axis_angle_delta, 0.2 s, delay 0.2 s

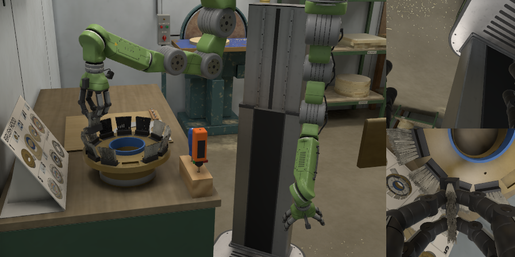R 538 -447 1097, 2 -7 -100, 4 100 -7, 2, tips 18 -8 146, 18 9 146, -18 9 145, -18 -8 145. L 88 214 596, -53 0 -85, 36 -90 -23, 126, tips 18 74 147, 18 -74 147, -18 -74 147, -18 74 147. Base. Camera 1587 403 1577, -84 -39 -37, -43 90 2

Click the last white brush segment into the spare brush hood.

right position: 0.9 10.3 -0.4; rotation: -0.08 0.00 -1.00 35.0; gripper: 0.0; thumb: 0.0 2.9 -1.9; index: 0.0 -4.0 -3.0; middle: 0.0 -4.0 -2.9; ring: 0.0 3.9 -2.9
left position: -0.1 0.0 0.0; rotation: -0.90 -0.33 0.28 0.1
base: 0.0 0.0 0.0
